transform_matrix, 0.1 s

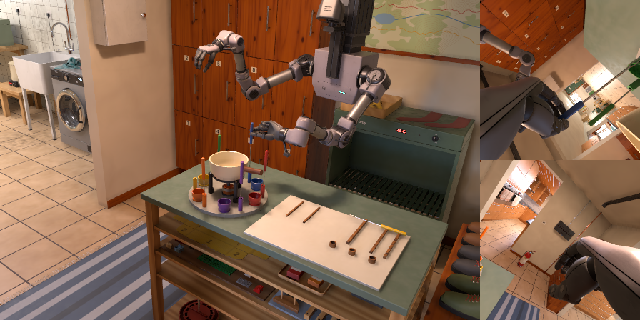R 644 -406 500, 46 -2 -89, 89 9 45, 30, tips 15 25 125, 22 69 125, 5 70 125, -11 40 66, -27 38 59. L 661 -25 272, 74 -68 0, 68 74 5, 7, tips 15 -36 124, 21 -58 125, 5 -57 125, -12 -43 56, -28 -40 51. Base. Camera 1959 1196 931, -65 -65 -41, -72 70 3
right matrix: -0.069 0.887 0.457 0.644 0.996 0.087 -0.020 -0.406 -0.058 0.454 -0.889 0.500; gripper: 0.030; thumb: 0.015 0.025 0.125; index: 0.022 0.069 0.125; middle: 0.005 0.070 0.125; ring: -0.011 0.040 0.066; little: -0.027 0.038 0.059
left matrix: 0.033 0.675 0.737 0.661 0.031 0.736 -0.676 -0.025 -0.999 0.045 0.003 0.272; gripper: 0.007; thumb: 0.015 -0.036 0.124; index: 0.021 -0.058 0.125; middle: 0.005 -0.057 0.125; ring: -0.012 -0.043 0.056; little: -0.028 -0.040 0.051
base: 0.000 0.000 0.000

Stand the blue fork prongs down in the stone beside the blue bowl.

right matrix: -0.069 0.887 0.457 0.644 0.996 0.087 -0.020 -0.406 -0.058 0.453 -0.889 0.500; ring: -0.012 0.041 0.066
left matrix: 0.033 0.675 0.737 0.660 0.031 0.736 -0.676 -0.023 -0.999 0.045 0.003 0.270; gripper: 0.000; thumb: 0.017 -0.053 0.118; index: 0.020 -0.049 0.122; middle: 0.005 -0.049 0.122; ring: -0.012 -0.042 0.056; little: -0.027 -0.040 0.051
